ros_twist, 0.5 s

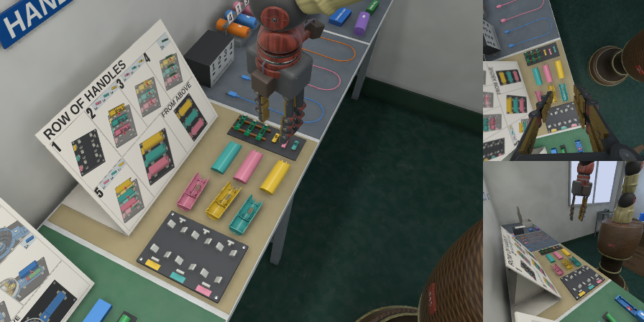R 576 -137 302, -3 -18 -98, -87 48 -6, 46. Camera 536 403 864, 11 -61 -79, -98 -21 2

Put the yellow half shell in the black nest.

twist: {linear: {x: 0.060, y: 0.001, z: -0.015}, angular: {x: 0.21, y: -0.11, z: -1.26}}
gripper: {position: 0.046}
